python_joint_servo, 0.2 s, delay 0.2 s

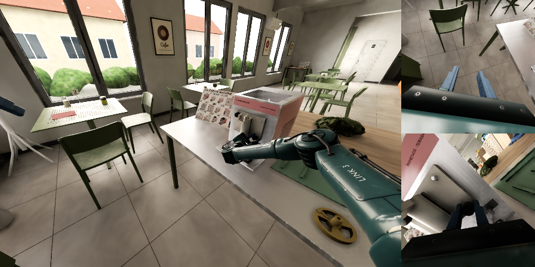R joints 87 30 -124 69 -165 96 159, 639 -419 156, 49 -87 1, -72 -41 -56, 27. L joints 148 67 -120 100 -85 76 30, 510 381 413, 64 0 -77, 0 -100 0, 43. Torso joints 374. Base. Camera 117 -18 527, 85 -18 -50, -20 -98 0
right.servo_j([1.510, 0.522, -2.169, 1.203, -2.876, 1.679, 2.769])
right.gripper.move(0.027)
left.servo_j([2.577, 1.177, -2.086, 1.740, -1.490, 1.330, 0.517])
left.gripper.move(0.043)
torso.move(0.374)
base.move(0.000, 0.000, 0.000)

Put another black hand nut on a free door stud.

right.servo_j([1.565, 0.484, -2.290, 1.201, -2.780, 1.656, 2.405])
right.gripper.move(0.042)
left.servo_j([2.577, 1.179, -2.087, 1.742, -1.491, 1.329, 0.518])
